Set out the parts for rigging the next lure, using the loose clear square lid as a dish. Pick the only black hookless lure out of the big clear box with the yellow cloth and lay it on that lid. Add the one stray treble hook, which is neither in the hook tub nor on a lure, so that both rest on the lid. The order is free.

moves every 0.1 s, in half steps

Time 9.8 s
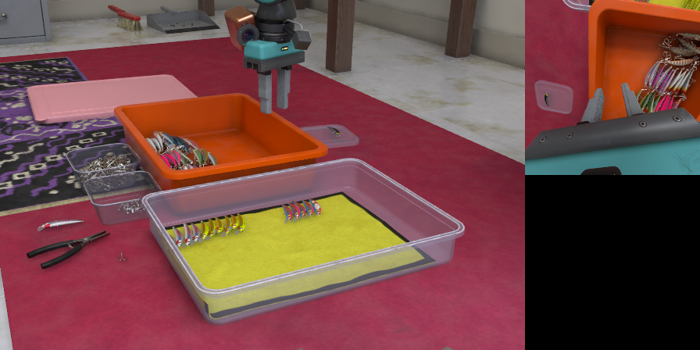C524 R502593523500600501431501428033

R421496389498460500500
R423498390498460500500
R421500389500460502500
R423500390500462502500
R423500390500462502500
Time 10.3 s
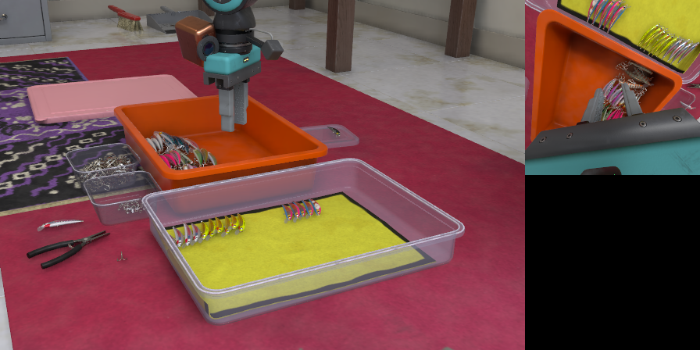C524 R485593498500600500456500410033

R421498389500460500500
R421500389500460500500
R421500389498460500500
R423502390498460500500
R423502390498460501500
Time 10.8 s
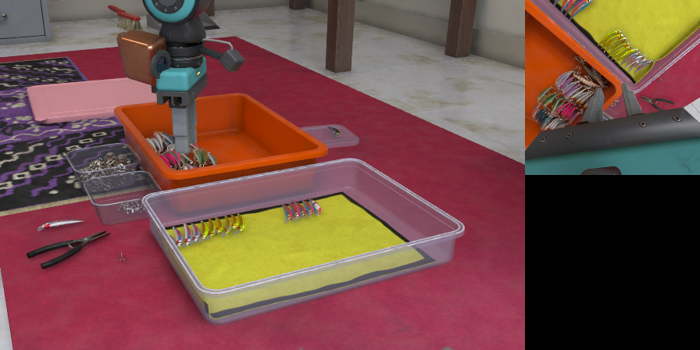C524 R467593474501600500486500401033

R423508390500460502500
R424518392500460502500
R429540398500460500500
R434564409500460500500
R448590427500466500500
